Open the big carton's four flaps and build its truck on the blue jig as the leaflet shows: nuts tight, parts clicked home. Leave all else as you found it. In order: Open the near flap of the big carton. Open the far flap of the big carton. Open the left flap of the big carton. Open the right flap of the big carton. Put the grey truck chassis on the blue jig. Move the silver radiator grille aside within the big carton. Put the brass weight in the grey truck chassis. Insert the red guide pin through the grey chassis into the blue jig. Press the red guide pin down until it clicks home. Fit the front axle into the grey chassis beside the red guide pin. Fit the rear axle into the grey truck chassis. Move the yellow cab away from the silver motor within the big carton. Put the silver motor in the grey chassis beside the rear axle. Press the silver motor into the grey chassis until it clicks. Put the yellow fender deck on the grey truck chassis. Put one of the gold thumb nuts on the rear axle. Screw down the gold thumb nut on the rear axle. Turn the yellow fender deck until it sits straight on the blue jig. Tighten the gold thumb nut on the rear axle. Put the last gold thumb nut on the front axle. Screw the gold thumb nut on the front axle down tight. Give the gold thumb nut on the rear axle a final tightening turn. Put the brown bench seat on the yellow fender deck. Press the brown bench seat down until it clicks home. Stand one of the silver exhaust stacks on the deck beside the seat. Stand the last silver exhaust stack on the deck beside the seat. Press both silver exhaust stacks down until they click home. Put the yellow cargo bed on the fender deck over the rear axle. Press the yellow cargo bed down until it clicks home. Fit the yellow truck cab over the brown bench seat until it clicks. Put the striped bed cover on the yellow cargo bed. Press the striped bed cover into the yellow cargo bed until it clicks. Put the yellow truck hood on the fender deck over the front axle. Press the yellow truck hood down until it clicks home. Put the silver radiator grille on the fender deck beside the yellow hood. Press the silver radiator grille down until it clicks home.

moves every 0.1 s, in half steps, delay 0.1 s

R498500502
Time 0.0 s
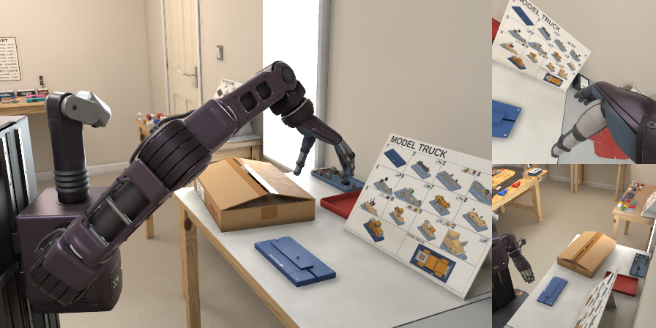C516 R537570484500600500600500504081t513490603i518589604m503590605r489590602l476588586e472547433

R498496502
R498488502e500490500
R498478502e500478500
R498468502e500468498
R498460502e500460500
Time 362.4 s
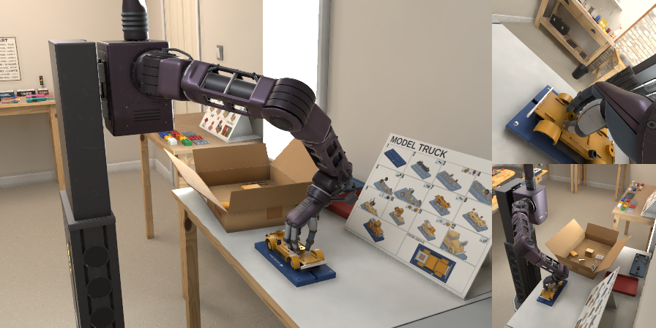C516 R532628517500600500406500467014t513524604i520550605m505552606r492534555l482533550e521539495

R496498501500592500500t501507499i500498499m500495499r500500499l500500499e475502462
R496498503502594500500t501512497i499497498m500493497r500500498l501500498
R498498502502596500500
R498498500502596500500t501511497i499496499m499493497r500500498l501500498e461494450
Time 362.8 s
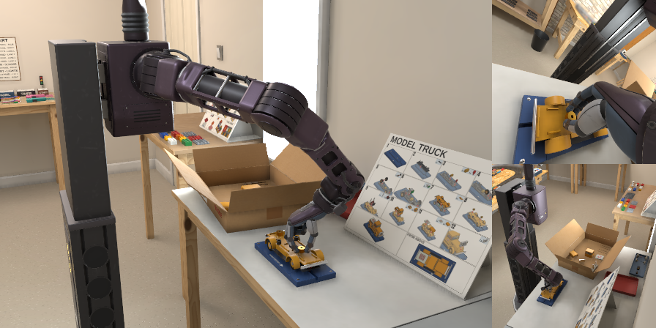C516 R532628517500600500406500533011t513527604i520549604m506551605r492534554l482533549e516540487

R496498501500596500500r500500498l501500498
R498498502500596500500r500500498
R498500502500594500500r500500498l500500498
R498500502502590498500
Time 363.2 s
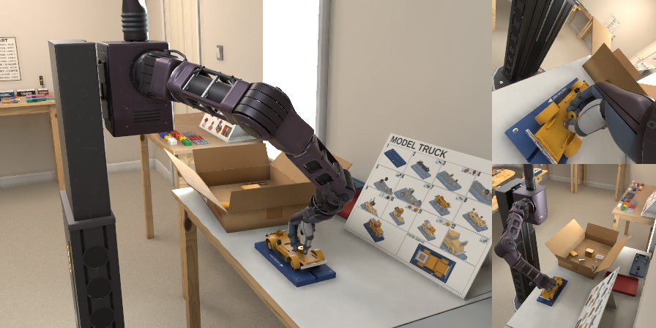C516 R532628517500600500449500586010t513527604i519549605m505551605r492534552l483533547e507539476

R498498502502586498500r500500498l500500498
R498498502500580500500
R498500502500570500500
R498500502502544498500t500509497r500501498l500501499
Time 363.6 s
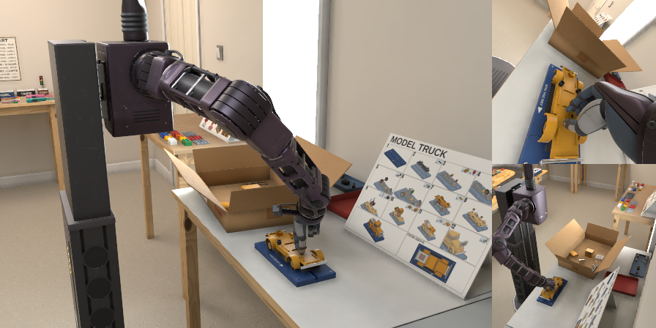C516 R532628518499600500507500600010t513527604i520549605m505551605r492534550l482533545e497537468

R498498502
hold
hold
R498498500498496500500t500507498i499497499m500495498r500501499l500501499
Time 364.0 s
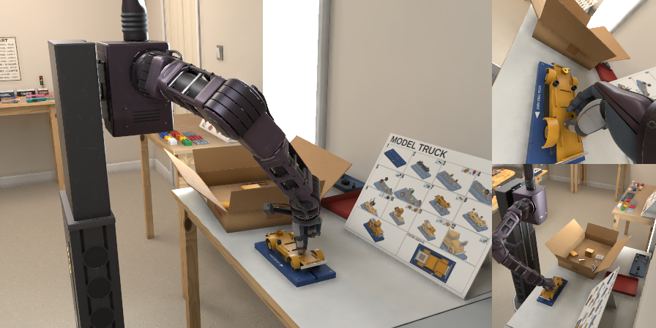C516 R532628518501600501520499598010t513527604i520549605m505551605r492535548l482534544e494536466

R498500500498494500500t500502499i500499499m500498499r500500499l500501500
R500500500500492500500t500499500i500501500m500501500r500499500l500500501
R500498500500490500500t500497500i500503500m500503500r500499501l500499501
R500498500500472500500t500495500i500505500m500505500
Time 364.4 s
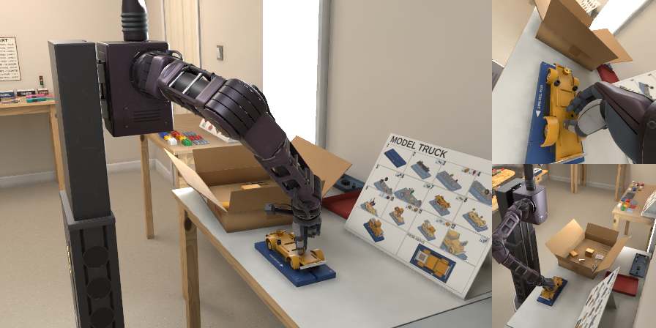C516 R532628517500600500516500599013t513526604i520551605m505553606r492535548l482534544e495536467

R500496502500452500500t500494500i500507500m500506499r500500502l500500501
R498494502500432500500t500496500i500507500r500501504l500500503
R499494504498420500500i500504501m500502500r500500504
R500496502498412500500i500501500e548510540
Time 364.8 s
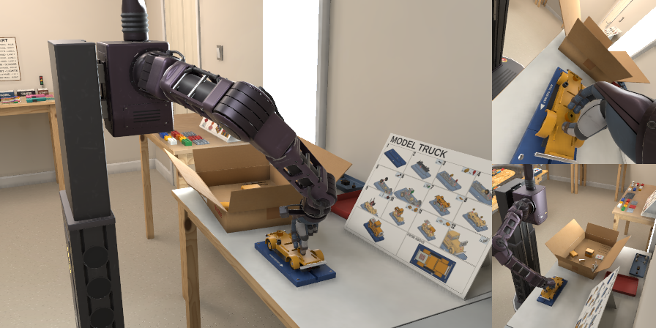C516 R532627517501600501478500598025t513521604i520558605m505559605r492535551l482534546e498537469

R500498502498406500500l500500501
R500498502500404500500t500500501r500499503l501499503
R500500502498404500500e550508552
R500500502498402500500l500500501
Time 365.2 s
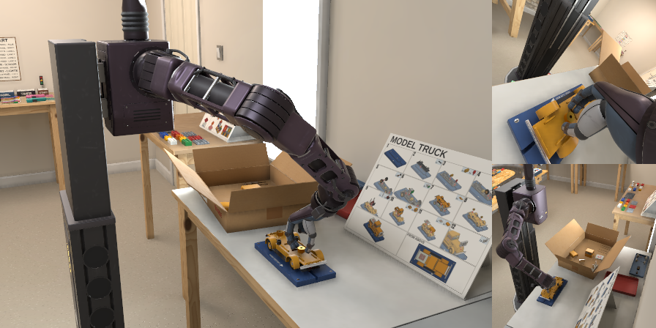C516 R532627517500600501422500563025t513521604i520558605m505558605r492534554l482533549e508540478

R500498502498402500500l500500501
R500498502498404500500
R500500502498406498500e532490545
R500502502498408498500e532484545
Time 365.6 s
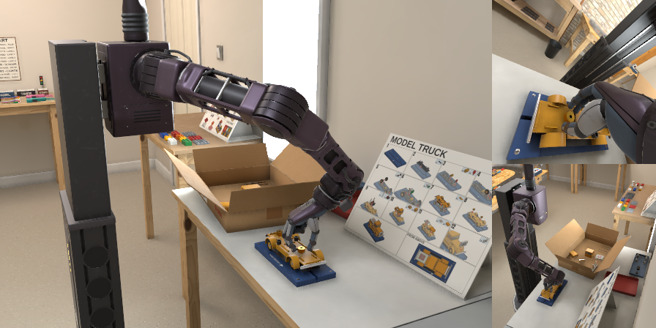C516 R532627517500600501400500499025t513521605i520558605m505558605r492533555l482533550e516541488

R500502502498412500500
R498502502500418500500e517492527
R498502500500430500500
R498502500500456498500
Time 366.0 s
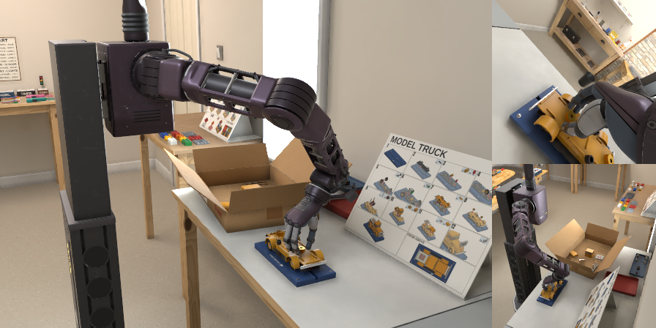C516 R532628517500600501419500441025t513521605i520558605m505558605r492533555l482533550e521539495

hold
hold
hold
R498498502500504500500t500506500i500496501m501495500
R498498502500506500500
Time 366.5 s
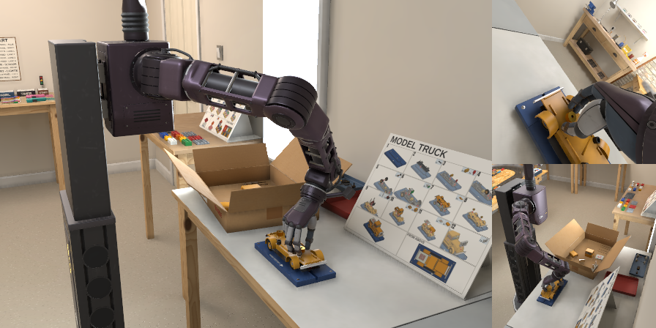C516 R532628517501600500427501431025t513521605i520558605m505558605r492533555l482533550e522538496

R496500501500508500500t500506500i500495500m500495500
R496500501500510500500t500506500i500493500m500494500
R498500500500528500500t500502500i500493500m500494500
R498500500500548500500t500500499i500494500m500499500e494502491
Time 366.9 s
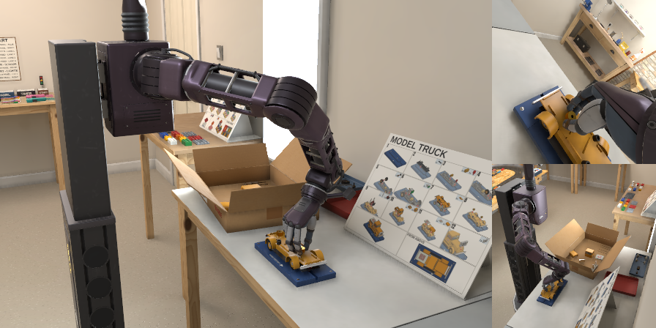C516 R532628517501600501424501435014t513526605i520553606m505553606r492533555l482533550e522538496

R498500500500568500500i500493499
R498500500500580500500t501507498i500497499m499496498
R498500502500588500500t502513497i499497498m500493497r500501499l500500498
R496498503500590500500t502515497i499497499r500500497e480502467
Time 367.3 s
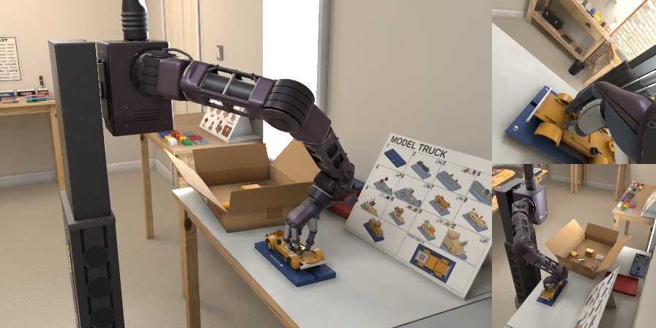C516 R532628517501600500403501475012t512525605i520547606m505552606r492533555l482533550e520539493

R496498503500594500500t501512497i499497499l501500498
R496498503502596500500i499496499m499493498l501501498
R496498503502598500500r500500498
R496498503502596500500r500500498l500500498e456494449
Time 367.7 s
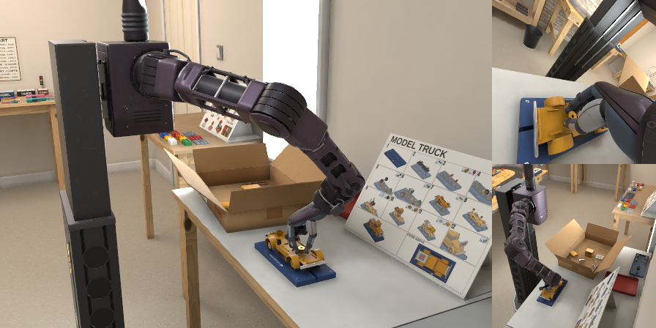C516 R532628517500600500409500541009t513528605i520547606m506552606r492533553l483533548e514540484

R499498504500596500500
R499500504500592500500m500493497r500500498l500500498
R498500502502590500500
R500500502502586500500
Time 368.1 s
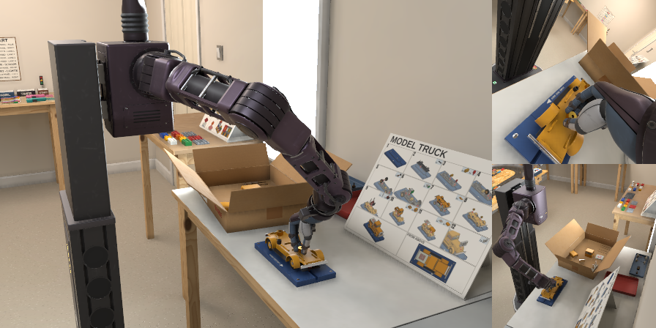C516 R532628517500600500456500590009t513528605i520547606m505551606r492533551l482533546e504538474

R500500502500580500500t500511497r499501498l500501498
R500498502500570498500
R500498502500544498500
hold
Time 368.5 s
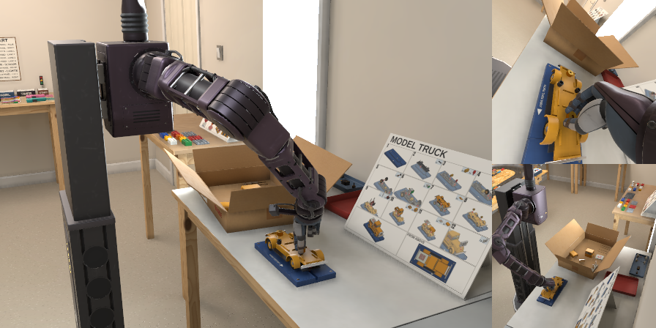C516 R531628518500600500513500599009t513528605i520547606m505552606r492534548l482534544e495536467

R500500502500502500500t500512496i499496498m500491496r500501499l500501499
Rt500511497m500492497
Rt500512496m500491496
R500500502500498500500t500506498i499498499m500496498
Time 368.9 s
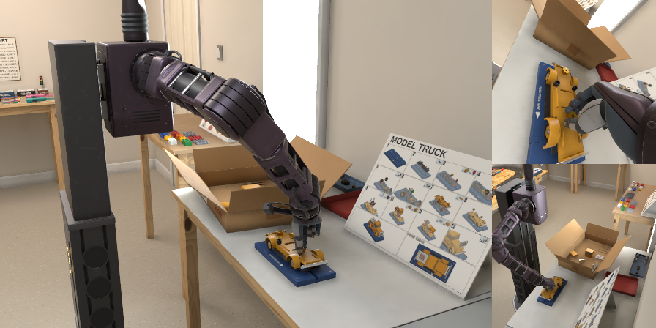C516 R531628518500600500520500598009t513528605i520547605m506552606r492535547l482535543e494536466

R500500500500496500500t500499500i500500501m499500500r500499501l500499501
R500498500500494500500t500498500i500502500m499502500
R500498500500492500500t500496500i500504500m500504500
R500498502500482500500t500491500i500510499m500508499r500500502l500500501
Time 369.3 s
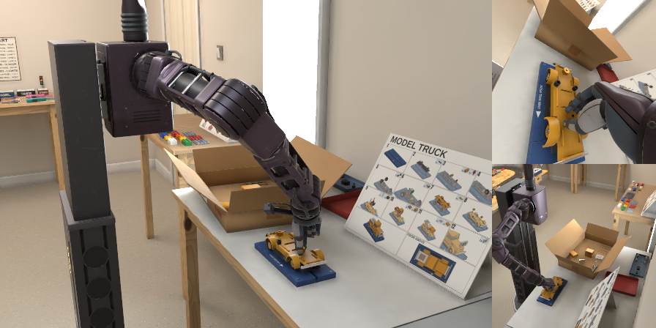C516 R531628517500600500518500598012t513527605i521549606m505554607r492534548l482535543e494536466

R500498502500462500500t500493500i500511499r500500502l501498502
R500496502500442500500t500496499i499509499m500503499r500500504l501499505
R500494502498426500500i499504500m500499499
R500494502498416500500i500500501m500498500l500500503e543510535
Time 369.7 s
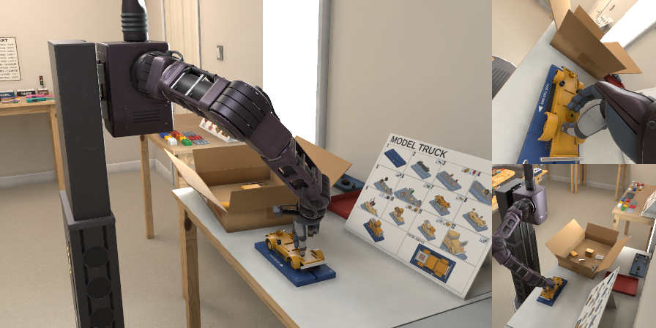C516 R532628517500600501492499600027t513520605i520559605m505561606r492534550l482533546e497537468

R500496502498410500500i500498501m500498500r500500502
R500500502500406500500l500500501e553510549
R498500502498402500500t500500501r500500502l500500501
R500498502498402500500r500500502
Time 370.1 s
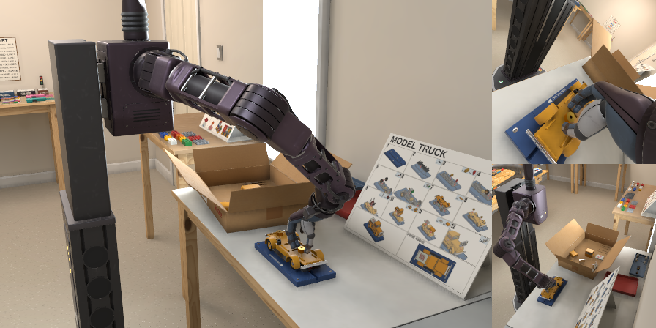C516 R532627517501600501434500575026t513520604i520559606m505558605r492534553l482533549e507539477

R500498502498402500500l500500501
R500500502498404500500e537502548
R500500502498406498500
R500500502498406498500e532486545
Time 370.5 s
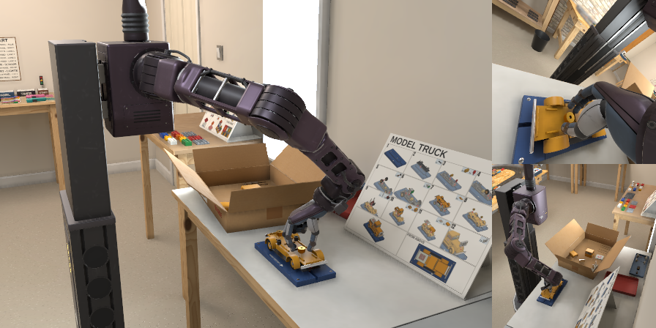C516 R532627517500600501401500515025t513520605i520558606m505558605r492534555l482533550e515541487

R498502500498410500500
R500502500498416500500e522488535
R498504500498422500500
R500502502500442498500
